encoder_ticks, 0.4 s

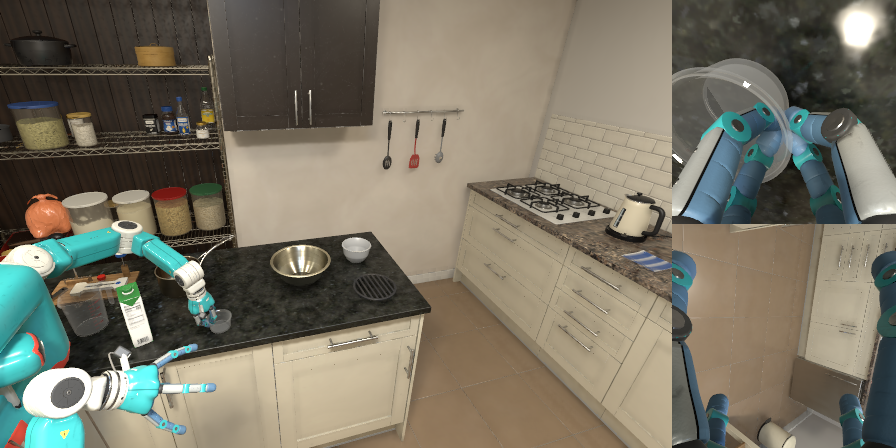R joints 47 30 -21 133 39 -101 91, 462 -119 292, 69 38 -61, 70 -55 45, 126, tips 0 -73 123, 72 0 123, 0 72 123, -72 0 123. L joints 43 70 -57 109 -113 74 -75, 432 368 32, 14 2 -99, -54 -83 -10, 2, tips 0 7 123, 7 0 123, 0 -8 123, -7 0 122. Torso joints 550. Base. Camera 624 -642 886, 22 87 -44, 97 -24 1
2585,2388,1805,3563,2491,895,3080,126,0,-73,123,72,0,123,0,72,123,-72,0,123,2534,2848,1401,3287,764,2893,1192,2,0,7,123,7,0,123,0,-8,123,-7,0,122,550,0,0,2048

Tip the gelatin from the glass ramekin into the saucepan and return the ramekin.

2585,2388,1805,3564,2491,894,3080,126,0,-73,123,72,0,123,0,72,123,-72,0,123,2534,2847,1402,3286,766,2893,1191,0,-2,-12,109,-12,3,110,-4,14,107,20,2,98,550,0,0,2048
